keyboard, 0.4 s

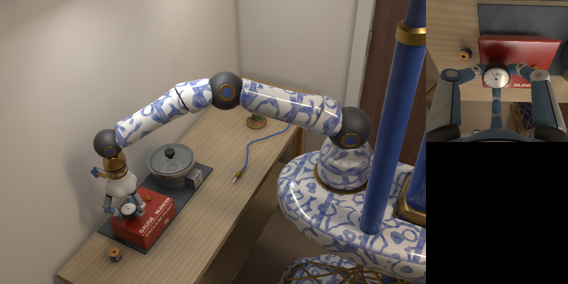R -327 949 843, 0 100 -1, 85 1 52, 43, tips 0 -30 146, 24 15 146, -27 14 146. Base. Camera 1066, -6 64 76, 100 9 0

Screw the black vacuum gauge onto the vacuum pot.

> f1 e3 x15 index 1 -1 0
